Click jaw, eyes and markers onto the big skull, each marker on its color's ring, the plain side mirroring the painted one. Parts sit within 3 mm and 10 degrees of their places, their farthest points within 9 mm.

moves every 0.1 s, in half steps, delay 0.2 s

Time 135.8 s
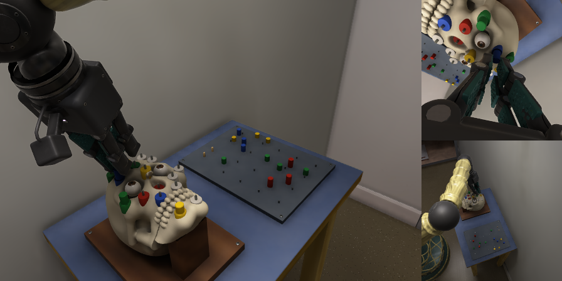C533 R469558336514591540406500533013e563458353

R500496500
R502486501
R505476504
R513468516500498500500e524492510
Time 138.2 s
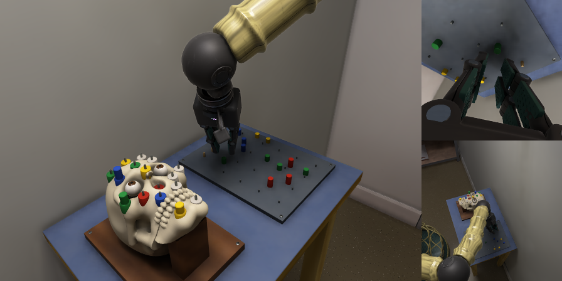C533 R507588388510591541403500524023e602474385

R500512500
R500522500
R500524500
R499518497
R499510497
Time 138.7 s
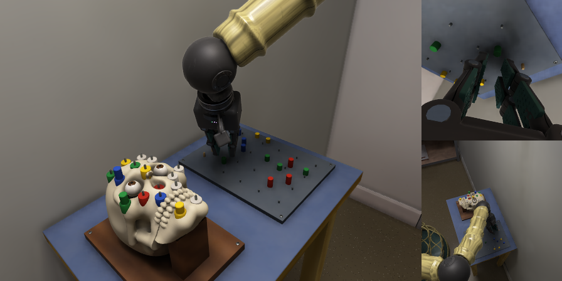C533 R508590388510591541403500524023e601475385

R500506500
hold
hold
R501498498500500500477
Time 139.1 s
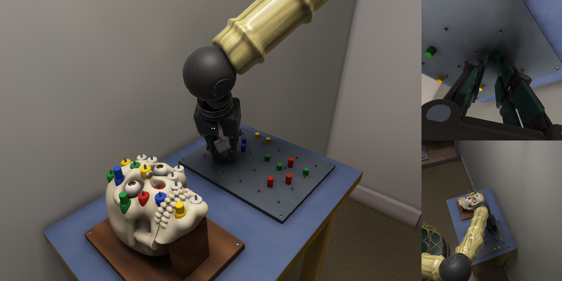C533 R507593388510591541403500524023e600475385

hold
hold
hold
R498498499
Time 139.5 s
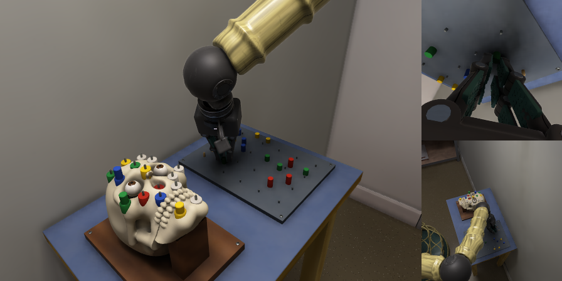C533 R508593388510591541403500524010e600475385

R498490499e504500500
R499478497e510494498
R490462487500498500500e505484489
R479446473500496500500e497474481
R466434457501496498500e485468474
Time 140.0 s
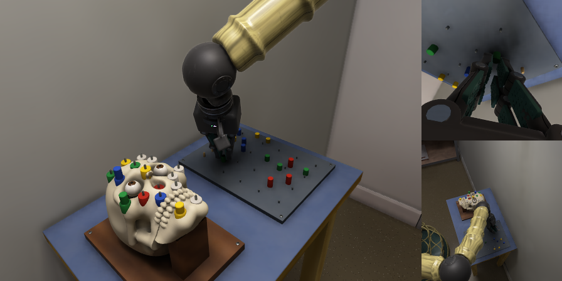C533 R507590388510591541403500524010e601475385

R458430445501496498500e474466469
R454434439e469466467
R452436436500496500500e465468465
R450440433e463470464
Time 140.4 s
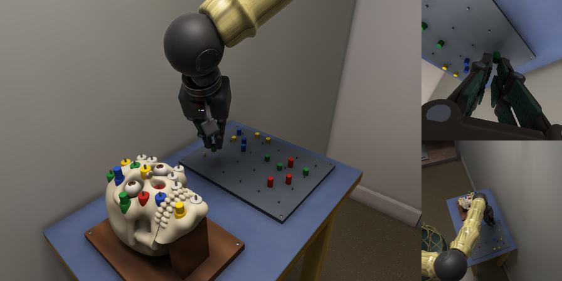C533 R501577379509590542402500521010e598468380

R449442432500496500500e460472461
R447446431500496500500e458474460
R448450430499496502500e456478461
R448452430499496502500e454480461
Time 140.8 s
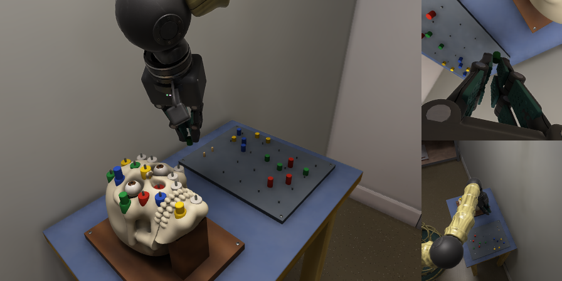C533 R490563364508590542402500518010e590461371

R449460430500496500500e452484460
R454474441500496500500e454490465
R463490454e463496475
R478502471500498500500e475502487
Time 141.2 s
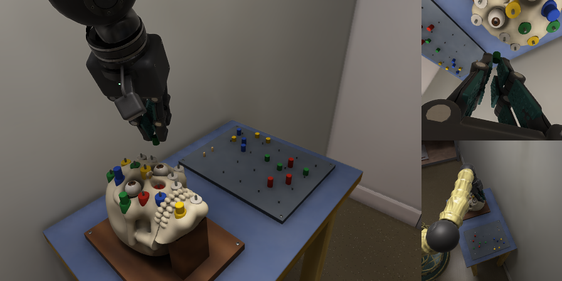C533 R479553349507590542401500515010e580457362

R489512484
hold
hold
hold
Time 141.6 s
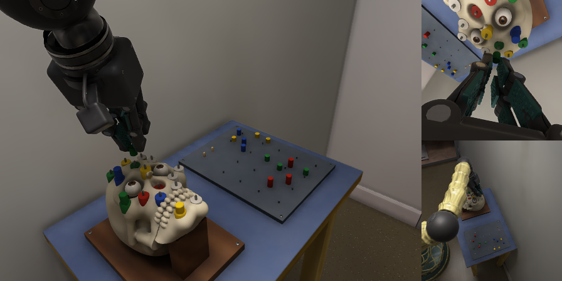C533 R473553342506590543401500514010e573457358

R500506500
R498510499
R498512499
R501510498
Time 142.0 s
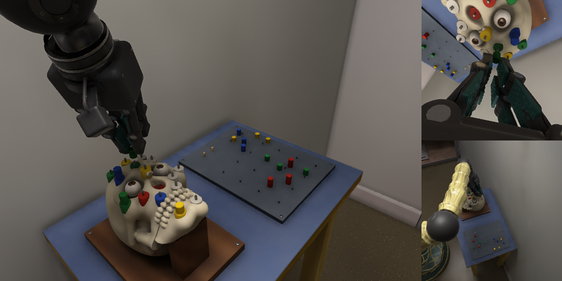C533 R473553342506590542401500514010e573457358

R502512501
R502516501
R500520500500498500500
R499520502
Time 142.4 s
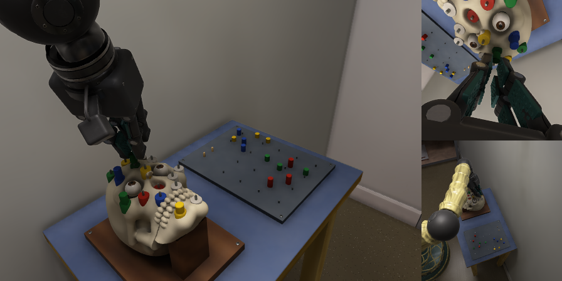C533 R473555341506590543401500514010e572457358

hold
hold
R500508500
R500500500e502504505
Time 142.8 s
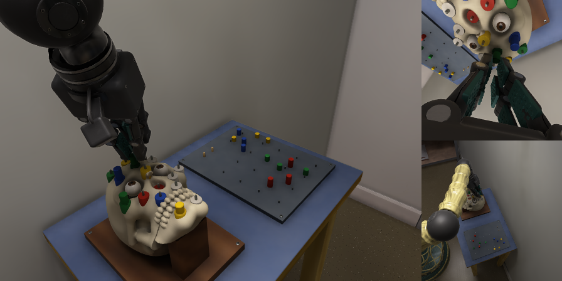C533 R473556341505590543401499513010e572457358

R501498498e501504507
R501498498500500500510e501500503
R501498498500500500506e500498500
Re502498501
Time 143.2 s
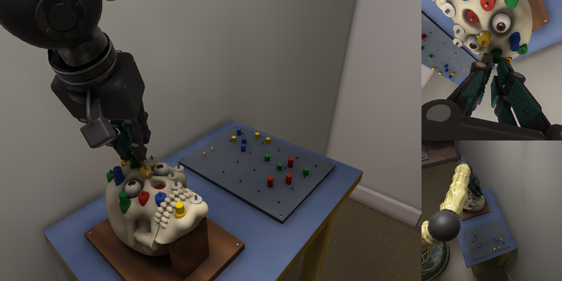C533 R473556341505590543401500513010e572458359

hold
hold
R500492500
R500484500
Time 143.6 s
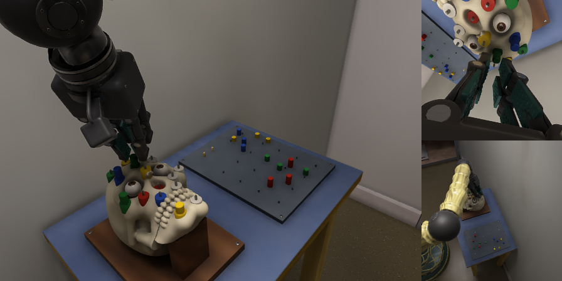C533 R473556341505590543401500513016e572458359

R500480500
R500484500
R500490500498502499500
R500496500496504500500
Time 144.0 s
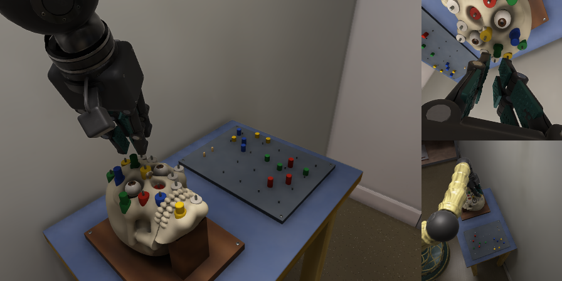C533 R473553341505590543401500513016e573457358

R500502500488508502500
R502504501483512504484
R501504503478516506500e518528538
R502504501473518506500
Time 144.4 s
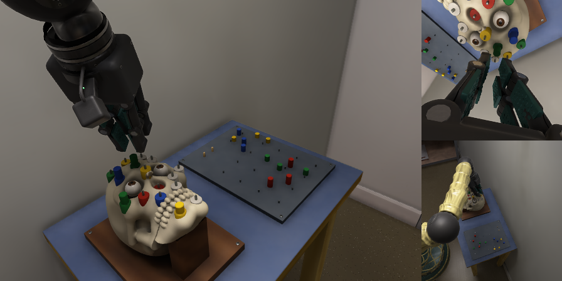C533 R473552341506593537402500517016e574457360

R504506502473520506500
R502506501475520509500
R502506501475518509500
R504506502476518509500e530532541
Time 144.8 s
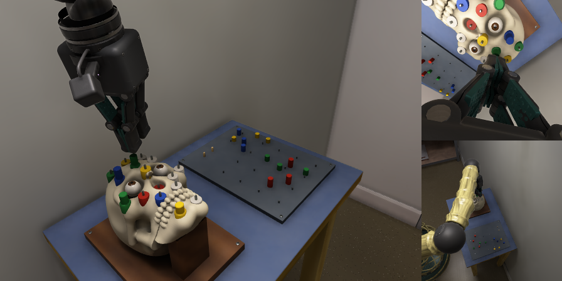C533 R474553342506598518405500531000e579463368

R504504502482514507500
R502504501489508506500
R501506498495504502500
R501512498
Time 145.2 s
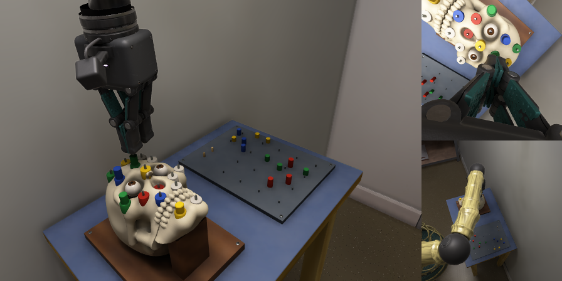C533 R474554342501600502409500542000e584469376

R498518499
R498522499
R500528500e494512508
R500536500e493516510
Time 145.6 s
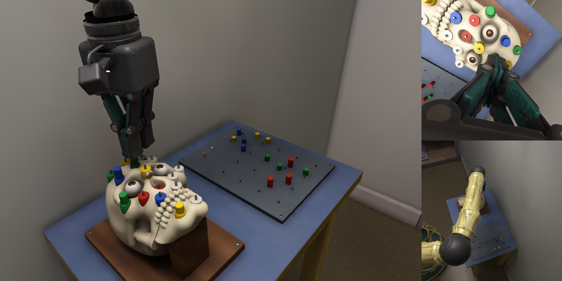C533 R474557342500600500410500543000e585470377

R500534500
hold
hold
R500512500
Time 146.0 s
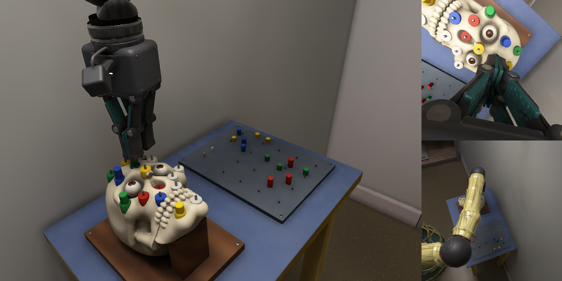C533 R474557342499600499410499543000e585471378

R502496501
R507488505
R513488514503498499500e514498504
R526498535507496499500e524500510
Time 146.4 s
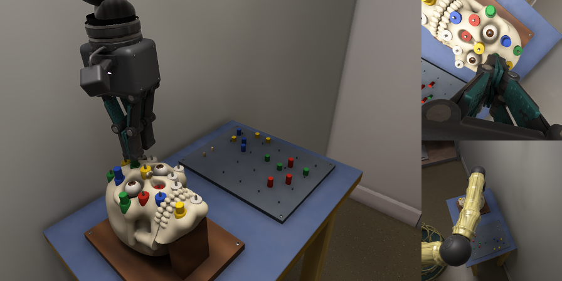C533 R474557342500600500410500543000e585470377

R538512553511492496523e534500512
R550522565513490495500e541502516
R559532571514490493500e545504517
R561536576516490494500e547506518
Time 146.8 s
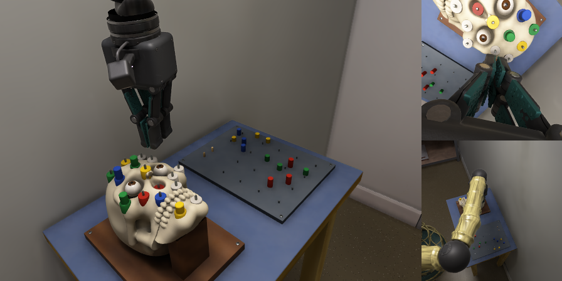C533 R481558351502600506408500539012e590470379

R559538575516488494500e548508516
R557540575516488494500e546508515
R557542575516488494500e544510515
R560544574515488496500e546510515
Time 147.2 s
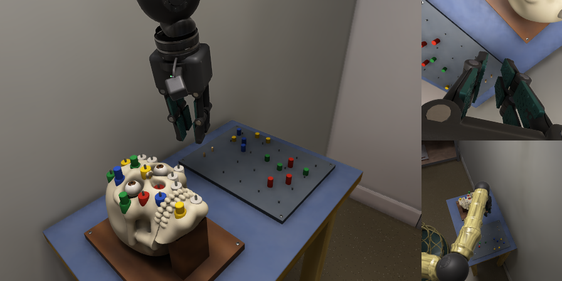C533 R494566368505598517405500531023e601472383

R561546572517490496500e546512515
R559546571517490496500e544514515
R555548569515488496500e540516513
R549544563515488496500e535514511
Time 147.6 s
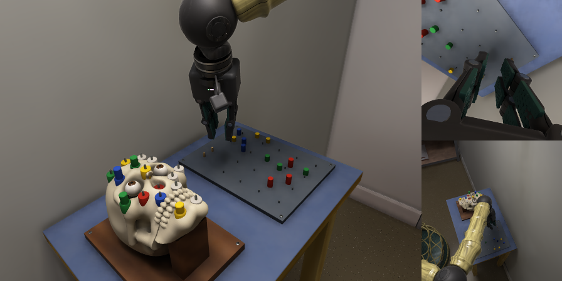C533 R507576384506595529403500523023e611474387

R541540550516490498500e527512509
R528530532513492499500e515508506
R514518517507496499500e505506504
R506508507503498497500
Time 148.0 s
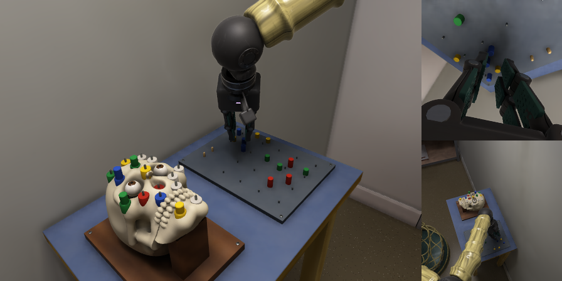C533 R518586397505592540401499515023e619478389

hold
R498500499502500501500
hold
hold
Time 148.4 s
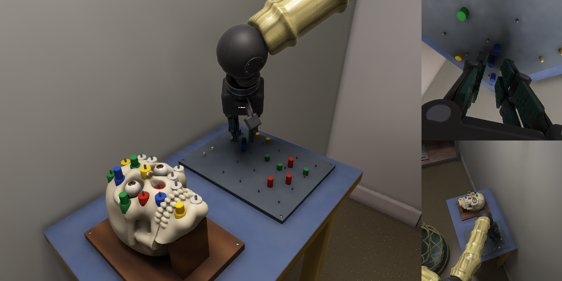C533 R519587399506591542401500513023e620479390

R502510501
R503520503
R501522503
R500516500
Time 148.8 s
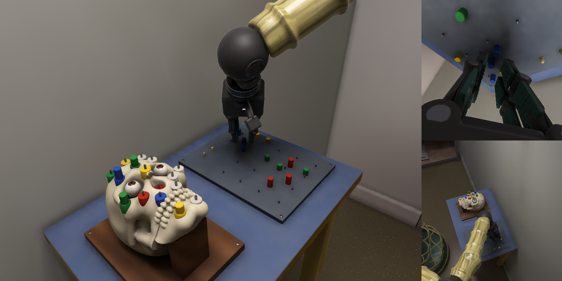C533 R519589399505590542401500513023e620479390

R498508499
R500504500
hold
hold
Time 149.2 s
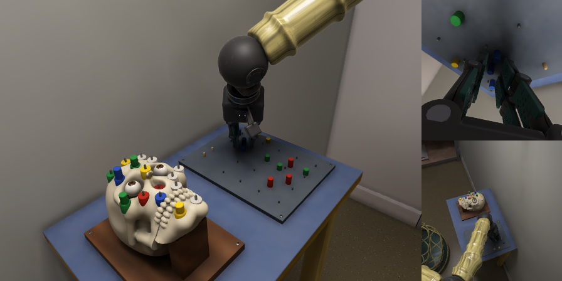C533 R519592399505590542401500513023e619480391

R498498499500500500477
hold
hold
R501500498
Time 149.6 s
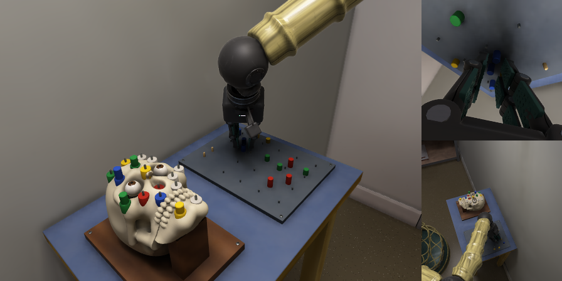C533 R519592399505590542401500513017e619480391

R501498498
R500488500e506502501
R498476495
R490462478
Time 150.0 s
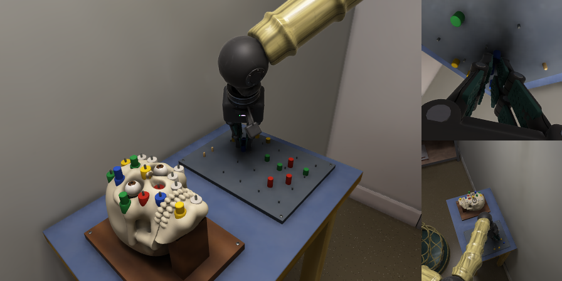C533 R519592399505590542401500513010e619480391

R479450458
R470442439e474464476
R463440423e466464472
R460442415e457462468
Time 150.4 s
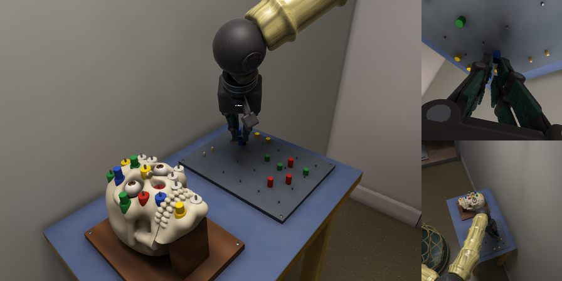C533 R516582393505590543401500513010e618476388

R459446413e453462467
R457450412e450462463
R457452412e449464463
R456454409e447468462
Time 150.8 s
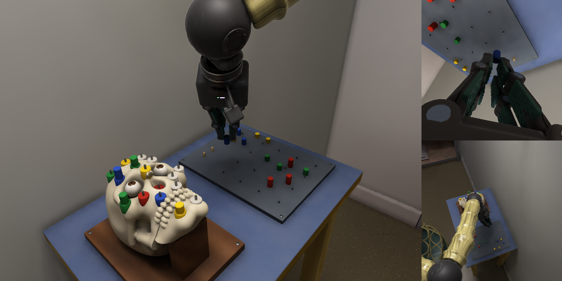C533 R507570374505590543401500513010e609467381

R456456409e446468459
R455460407e443470456
R455462407e442472453
R454466409e442476453
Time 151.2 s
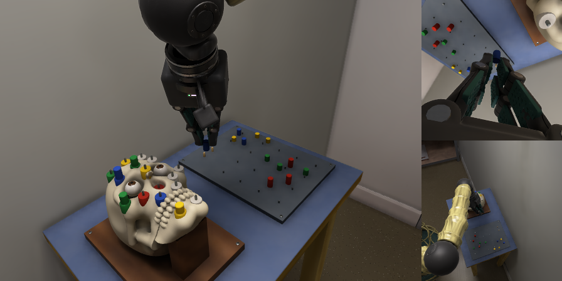C533 R498560354505590543401500513010e598460372

R456470409e442478453
R461482418e445484457
R466492431e452492464
R478506456
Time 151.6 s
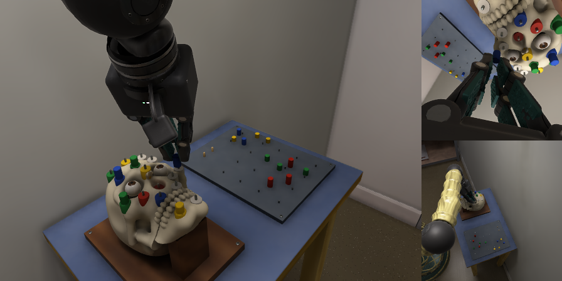C533 R488553334506590543401500513010e585454361

R490512478
R497510492
hold
hold
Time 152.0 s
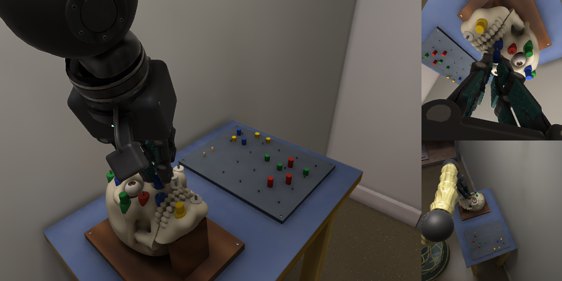C533 R484554325506590543401500513010e576453355

hold
R501504503
R501508503
R499510502
R498510499
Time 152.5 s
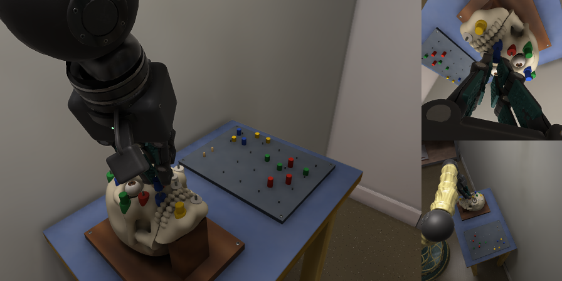C533 R484555326505590542401500513010e576453355

R500512500
R500516500
R501518503e492510508
R499518502
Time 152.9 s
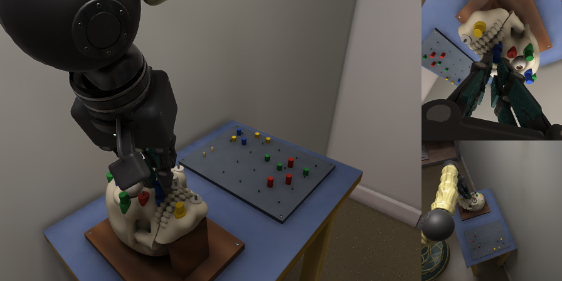C533 R484556326505590542401500513010e575453355

hold
hold
R500506500
R500502500
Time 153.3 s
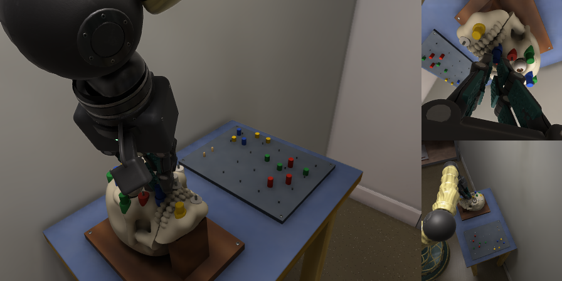C533 R484558326505590542401500513010e575454356

hold
R500500500500500500510
R500500500500500500507
hold
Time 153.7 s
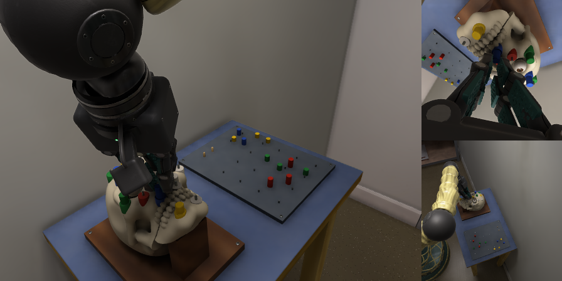C533 R484558326505590542401500513010e575454356

hold
hold
R499490502
R502480505
R507470518e526496511
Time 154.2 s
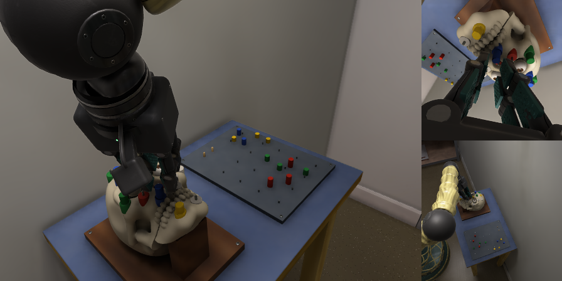C533 R484558326505590542401500513020e575454356

R515466537500500500506e539498521
R523478562e550502530
R531494581e558510538
R533508590e558518542
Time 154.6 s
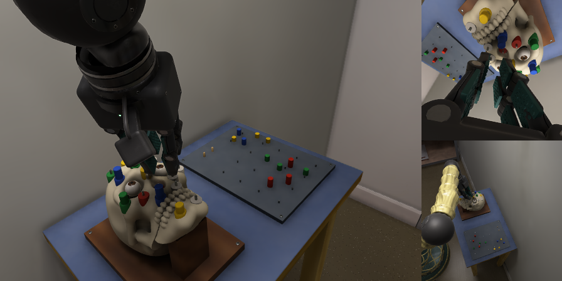C533 R486552330505590542401500513022e580453358

R533518595e557522544
R534526593e553524544
R535532591e550526541
R536534589e549528538
